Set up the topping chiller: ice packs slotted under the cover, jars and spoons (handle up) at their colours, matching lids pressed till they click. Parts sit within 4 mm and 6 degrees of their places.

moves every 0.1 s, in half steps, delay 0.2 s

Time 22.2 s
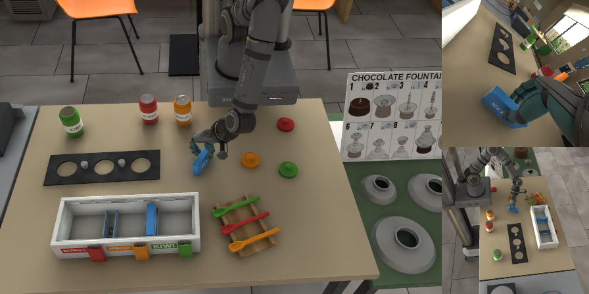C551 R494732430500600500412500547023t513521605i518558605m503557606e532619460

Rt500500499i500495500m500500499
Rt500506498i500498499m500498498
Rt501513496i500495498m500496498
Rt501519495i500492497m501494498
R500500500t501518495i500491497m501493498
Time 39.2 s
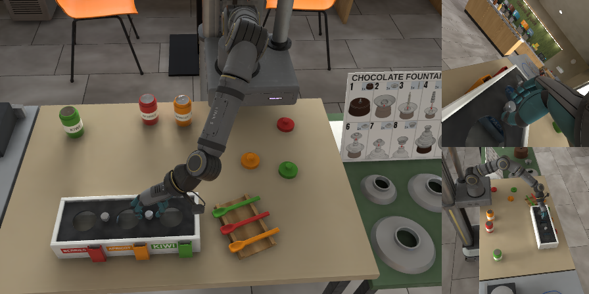C551 R462721373480598497404479482037t513514605i518564606m503564605e520640444

R503476520506454500500t500492500
R503478524506452500500
R501480528506452498500
R503482532506452498500
R503484534506452498500
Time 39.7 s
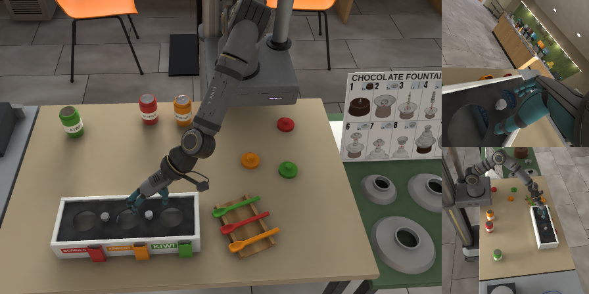C551 R462716376481598495414481452071t513497605i518581606m503581605e521630450

R505486536506452500500
R504488538506452498500
R504490540506452498500
R504490542504452498500e534496509
R506490544504452498500e526496507
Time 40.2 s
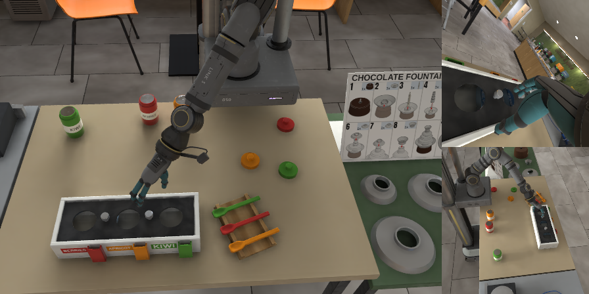C551 R463713383484598493437484424071t513497605i518581606m503581605e523622456

R506488546504452498500
R506490548506452498500
R504492550506452500500
R504494552506452500500
R506492552506452498500
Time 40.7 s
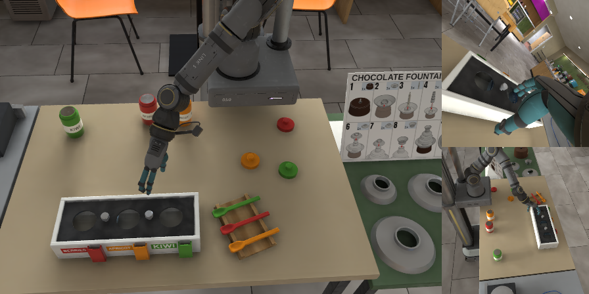C551 R465710393488599491467488406071t513497605i518581606m503581605e527620458

R506492554506452498500
R506494558506452498500e476490511
R506494560506452498500
R507496564506452498500
R507496564506452498500
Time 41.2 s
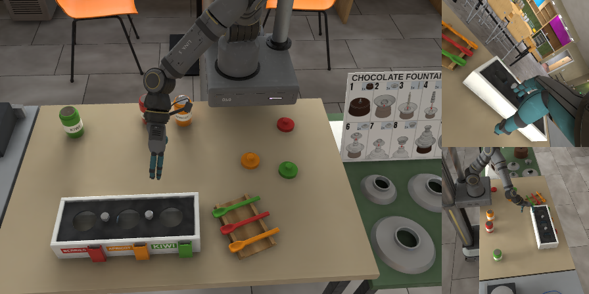C551 R466709405492599491502492400071t513497605i518581606m503581605e521616462

R507498568506452498500
R509498570506452498500
R509498574506452498500
R509498578506452498500
R509498582506452500500
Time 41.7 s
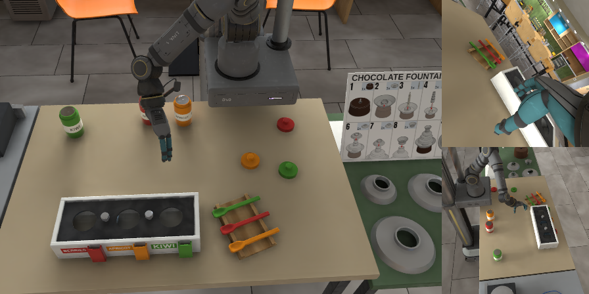C551 R468708419496600493536495407071t513497605i518581606m503581605e516614464

R512500588506452500500
R512502594506452500500
R512504604506452498500
R515504611508452498500e484498505
R517506621508454498500e486498507
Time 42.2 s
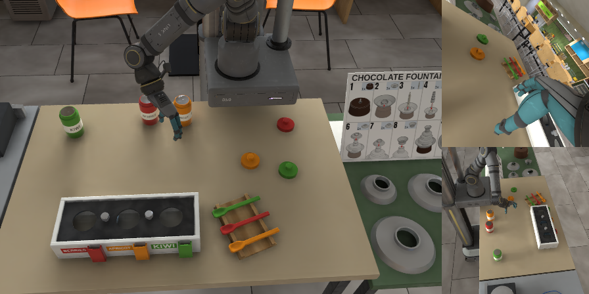C551 R470708438498600495567498425071t513497605i518581606m503581605e512613466

R517508629506456500500
R517514629506462500500
R515516623504468498500
R512520600504478498500
R509518572
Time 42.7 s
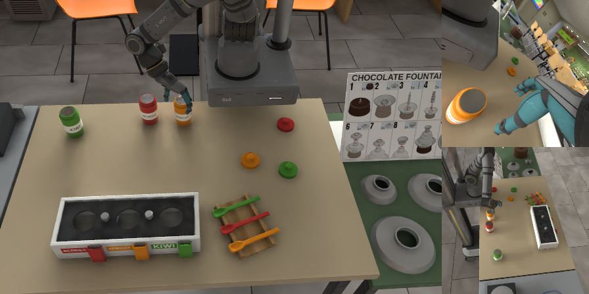C551 R474710464499600499587500450071t513497605i518581606m503581605e508612469

R506514540
R503508518502498502500
hold
hold
hold
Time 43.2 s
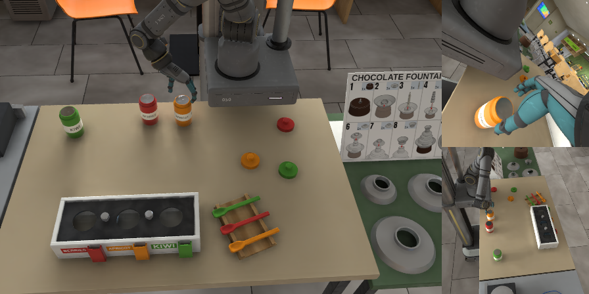C551 R475713476500600500590500457071t513497605i518581606m503581605e505612469

hold
hold
hold
R500500496
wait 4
R502520500
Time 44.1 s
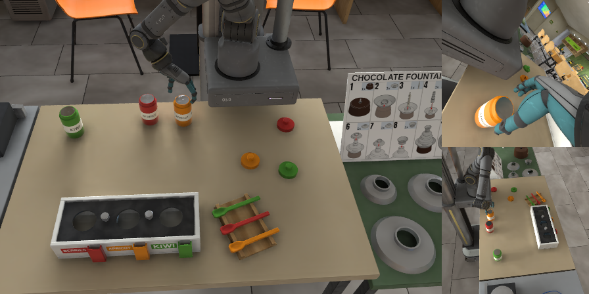C551 R475713476500600500590500457071t513497605i518581606m503581605e505612469

R504540502502500498500t500501500i500499500m500497500
R504554502t500503500i500497500m500495500
R502554500
R500538500t499503500i500497500m500495500
Rt499503500i500497500m500495500
Rm500495500
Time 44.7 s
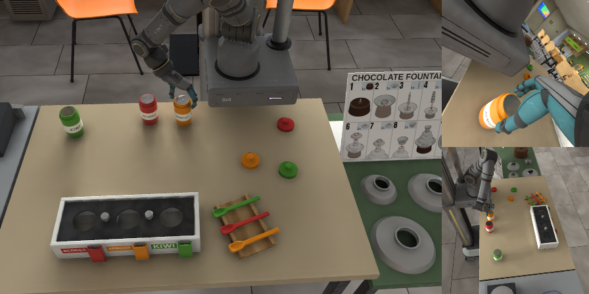C551 R476721476501600501590500457065t513500605i518578606m503577605e500617465

Rt500502500i500497500m500495500
Rt500502500i500497500m500495500
Rt500502500i500497500m501500500
Rt500498500i500497500
Ri500497500m500501500
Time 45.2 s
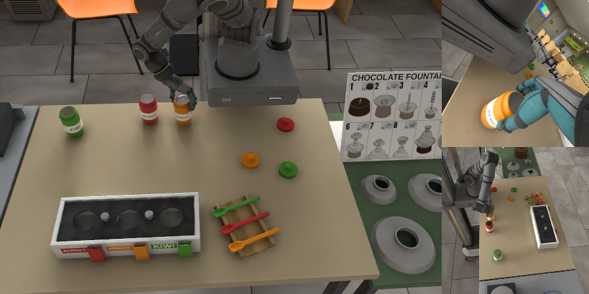C551 R476723476501600501590500457056t513503605i518574606m503570606e499619464

Ri500497500
Rt500498500i500496500
Ri500501500m500499500
Rt501507500i500497499m500497499
Rt501515500i500492499m500494499
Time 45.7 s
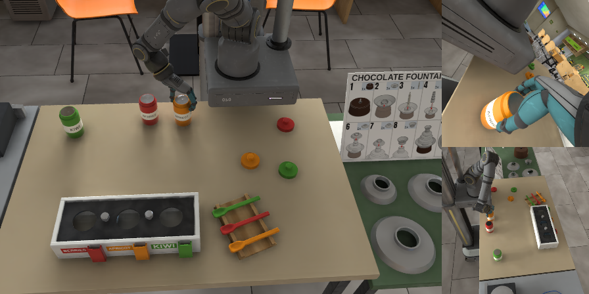C551 R476723476501600501590500457057t512500605i518570606m503571605e499619464

Rt501520499i500489499m500493499
Rt500517499
Rt500519499i499487499m500492499
hold
hold
R500482496500502500500
